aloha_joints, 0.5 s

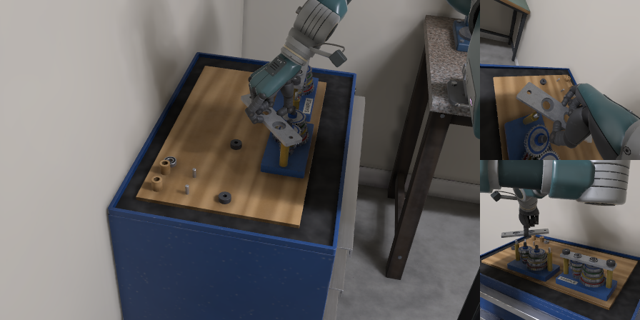R joints 82 55 -96 125 56 -51 38, 461 -61 127, 0 0 -100, 74 67 0, 20, tips 17 23 107, 17 71 107, 6 44 63, -10 41 57, -21 41 51. Torso joints 862. Base. Camera 333 950 831, 14 -77 -62, -98 -21 3
[1.424, 0.957, -1.673, 2.181, 0.983, -0.898, 0.662, 0.20, 0.017, 0.023, 0.107, 0.017, 0.071, 0.107, 0.006, 0.044, 0.063, -0.010, 0.041, 0.057, -0.021, 0.041, 0.051, 0.862, 0.000, 0.000, 0.000]

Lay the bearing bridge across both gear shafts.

[1.355, 1.031, -1.620, 2.394, 0.691, -1.323, 1.361, 0.05, 0.018, 0.037, 0.102, 0.019, 0.057, 0.102, 0.006, 0.045, 0.062, -0.010, 0.044, 0.055, -0.021, 0.042, 0.050, 0.863, 0.000, 0.000, 0.000]
